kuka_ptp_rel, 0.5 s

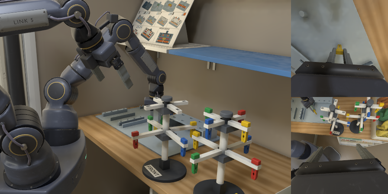R joints -26 -22 2 114 -5 66 -22, 308 -134 405, 38 41 -83, 73 -68 0, 110. L joints -4 41 -47 95 17 44 -135, 443 422 72, 0 0 -100, -100 3 0, 23. Torso joints 583. Base. Camera 405 -973 597, -1 96 -28, 100 1 2

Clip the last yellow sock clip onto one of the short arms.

R: PTP_REL {A1 0.00, A2 -0.01, A3 -0.01, A4 0.08, A5 0.00, A6 -0.07, A7 -0.01}
L: PTP_REL {A1 -19.73, A2 -11.29, A3 -11.71, A4 7.25, A5 -6.74, A6 7.34, A7 11.32}
L: GRIP(14.9)
